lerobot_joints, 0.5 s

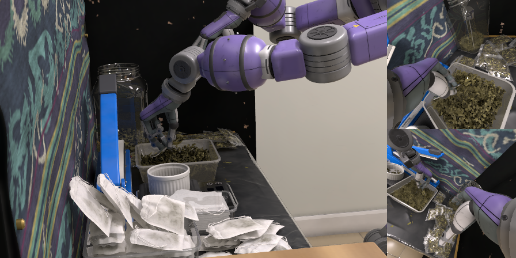R joints 95 43 -49 118 -131 99 -125, 539 -152 232, 0 0 -100, 100 0 0, 96, tips 15 -12 123, 21 106 124, 4 106 125, -13 107 122. L joints 105 11 -76 46 79 -53 2, 691 9 84, -12 -9 -99, -85 52 6, 2, tips 14 -38 124, 23 -54 126, 6 -55 125, -10 -43 56. Torso joints 373. Camera 758 1417 501, -9 -96 -26, -99 11 -5
{"right_j1.pos": 94.6, "right_j2.pos": 43.1, "right_j3.pos": -49.3, "right_j4.pos": 117.5, "right_j5.pos": -131.4, "right_j6.pos": 98.9, "right_j7.pos": -125.2, "right_grip.pos": 100, "right_thumb_x.pos": 14.9, "right_thumb_y.pos": -12.0, "right_thumb_z.pos": 123.1, "right_index_x.pos": 21.1, "right_index_y.pos": 105.6, "right_index_z.pos": 124.2, "right_middle_x.pos": 3.9, "right_middle_y.pos": 106.3, "right_middle_z.pos": 125.3, "right_ring_x.pos": -12.6, "right_ring_y.pos": 106.7, "right_ring_z.pos": 121.6, "left_j1.pos": 104.8, "left_j2.pos": 11.4, "left_j3.pos": -76.3, "left_j4.pos": 45.7, "left_j5.pos": 78.6, "left_j6.pos": -52.8, "left_j7.pos": 2.1, "left_grip.pos": 2, "left_thumb_x.pos": 14.4, "left_thumb_y.pos": -38.0, "left_thumb_z.pos": 124.3, "left_index_x.pos": 23.4, "left_index_y.pos": -53.9, "left_index_z.pos": 125.8, "left_middle_x.pos": 6.4, "left_middle_y.pos": -55.5, "left_middle_z.pos": 124.8, "left_ring_x.pos": -10.1, "left_ring_y.pos": -42.9, "left_ring_z.pos": 55.9, "t1.pos": 372.9}

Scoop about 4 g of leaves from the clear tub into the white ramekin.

{"right_j1.pos": 94.6, "right_j2.pos": 43.1, "right_j3.pos": -49.3, "right_j4.pos": 117.5, "right_j5.pos": -131.4, "right_j6.pos": 98.9, "right_j7.pos": -125.3, "right_grip.pos": 100, "right_thumb_x.pos": 14.9, "right_thumb_y.pos": -12.0, "right_thumb_z.pos": 123.1, "right_index_x.pos": 21.1, "right_index_y.pos": 105.6, "right_index_z.pos": 124.3, "right_middle_x.pos": 3.9, "right_middle_y.pos": 106.3, "right_middle_z.pos": 125.3, "right_ring_x.pos": -12.6, "right_ring_y.pos": 106.7, "right_ring_z.pos": 121.6, "left_j1.pos": 106.1, "left_j2.pos": 18.6, "left_j3.pos": -78.1, "left_j4.pos": 52.3, "left_j5.pos": 79.2, "left_j6.pos": -52.7, "left_j7.pos": 6.2, "left_grip.pos": 0, "left_thumb_x.pos": 16.0, "left_thumb_y.pos": -49.6, "left_thumb_z.pos": 120.5, "left_index_x.pos": 22.9, "left_index_y.pos": -48.3, "left_index_z.pos": 123.4, "left_middle_x.pos": 5.7, "left_middle_y.pos": -50.2, "left_middle_z.pos": 122.2, "left_ring_x.pos": -10.1, "left_ring_y.pos": -43.0, "left_ring_z.pos": 56.0, "t1.pos": 372.9}
